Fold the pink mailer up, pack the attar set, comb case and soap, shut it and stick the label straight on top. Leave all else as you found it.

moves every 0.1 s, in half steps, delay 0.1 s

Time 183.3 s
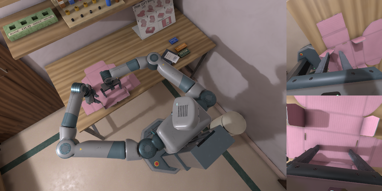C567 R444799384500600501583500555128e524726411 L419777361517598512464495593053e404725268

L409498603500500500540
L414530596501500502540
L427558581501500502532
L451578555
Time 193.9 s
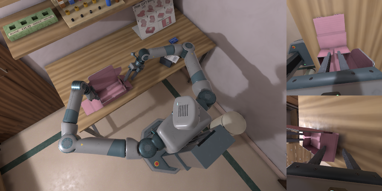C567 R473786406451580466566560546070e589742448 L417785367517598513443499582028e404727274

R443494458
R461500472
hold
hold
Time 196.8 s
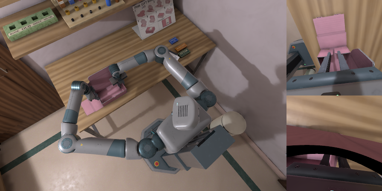C567 R461796397506600504582493557023e537723424 L417785367517598513443499582028e404727274

R510508507503500497490
R507516506503500497491
R503522503501498497495
R503528503
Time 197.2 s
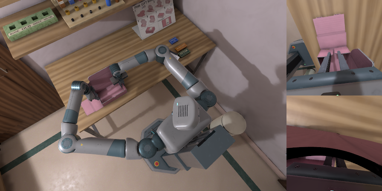C567 R462796398506600504582493557012e538722424 L417785367517598513443499582028e404727274

R503532503
R503532503504500494505
R504528505
R504518505
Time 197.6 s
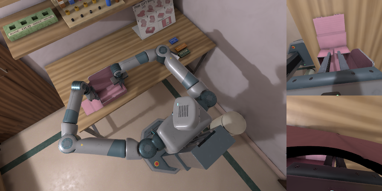C567 R462797398504600504582494557012e539723425 L417785367517598513443499582028e404727274

R505508502504498494500
R505506502
hold
hold
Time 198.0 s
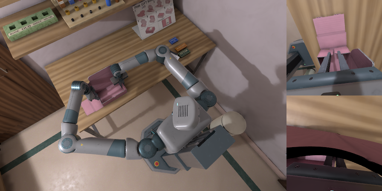C567 R462797398505600504582494557011e538723425 L417785367517598513443499582028e404727274

L498488495
L493456490498502501500
L483436481499510503500
R505504502 L474428477500520504500
L467446471501532506500
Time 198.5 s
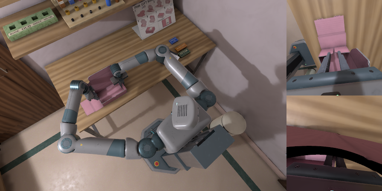C567 R462797398505600504582494557011e539723425 L416781366517598512444500583030e404726274

L464468470501542506497e501484497
L464486470501548506500
L465494472500552509500
L465500472500552509500
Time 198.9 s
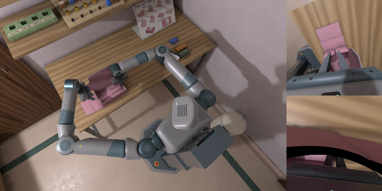C567 R462797398505600504582494557011e539723425 L410774362516598509461498592027e404723272

L465500472500552509500
L464502470501552508500
L464504470501552508497
L464506470501552508500
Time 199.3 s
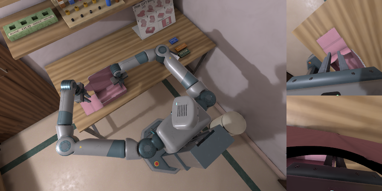C567 R462797398505600504582494557011e539723425 L404774357514599505488496599027e404723271

L465508472501550508497
L464510475501550508500
L466512474500552509500
L466516474500552509500
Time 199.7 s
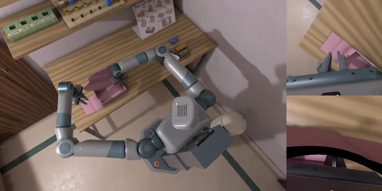C567 R462797398505600504582494557011e539723425 L398776353511599503516495599022e404724268

L466516474500552509500
L467518476501552508500e499504489
L467518476501552508497
L467520476501552508500
